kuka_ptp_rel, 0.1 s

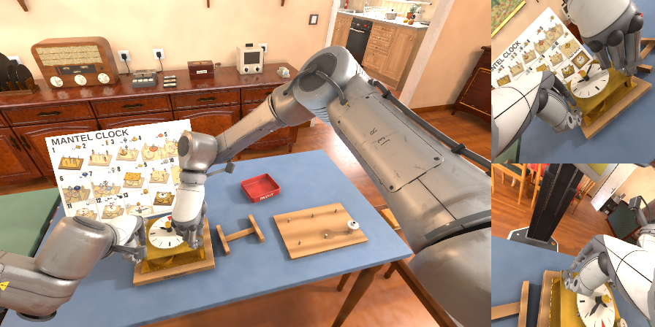R joints 99 30 -125 77 -18 64 52, 532 -10 107, -2 0 -100, -89 46 2, 11, tips 15 32 133, 16 70 135, 7 48 68, -11 46 60. L joints 92 57 -124 135 17 -60 118, 535 130 106, 3 0 -100, -98 20 -3, 12, tips 16 -32 133, 18 -71 135, 7 -49 68, -11 -47 60. Torso joints 725. Base. Camera 140 -23 637, 76 -23 -61, -28 -96 0

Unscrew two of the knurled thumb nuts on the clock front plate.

R: PTP_REL {A1 0.04, A2 3.60, A3 -0.44, A4 6.15, A5 2.66, A6 -10.88, A7 6.95}
R: GRIP(19.4)
R: SET_middle({middle_x 0.0, middle_y 1.0, middle_z 2.0})
R: SET_ring({ring_x 0.0, ring_y -1.0, ring_z 3.0})
L: PTP_REL {A1 0.97, A2 1.67, A3 -1.60, A4 -3.62, A5 -3.03, A6 13.29, A7 -8.58}
L: GRIP(16.9)
L: SET_thumb({thumb_x -0.2, thumb_y 1.0, thumb_z 0.0})
L: SET_index({index_x -1.1, index_y -1.8, index_z -0.7})
L: SET_middle({middle_x 0.0, middle_y 1.0, middle_z 5.0})
L: SET_ring({ring_x 0.0, ring_y 2.1, ring_z 5.0})
